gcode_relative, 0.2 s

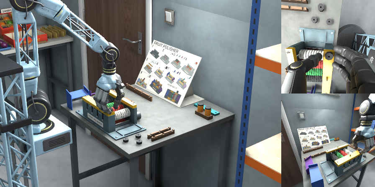R 400 -109 143, 0 1 -100, -100 1 0, 41, tips 0 -31 176, 30 26 178, 0 33 178, -30 25 178. Base. Camera -761 -1801 1104, 57 72 -40, 78 -62 0

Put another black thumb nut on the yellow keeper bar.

G91 G1 X0.3 Y-1.4 Z14.2 A0.0 B0.0 C2.0 S36.2
M100 (middle) 0.0 -2.5 0.0
